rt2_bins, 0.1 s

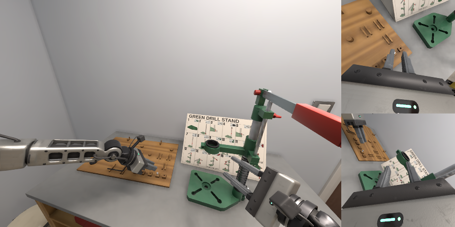R 436 -34 243, 68 73 -9, 43 -29 85, 43. L 479 271 97, 56 -43 -71, -60 -80 0, 20. Base. Head 22 20. Camera 126 36 511, 87 36 -34, 38 -92 0

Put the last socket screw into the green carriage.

0 133 125 127 120 118 121 156 129 129 126 128 128 128 208 128 128 128 128 128
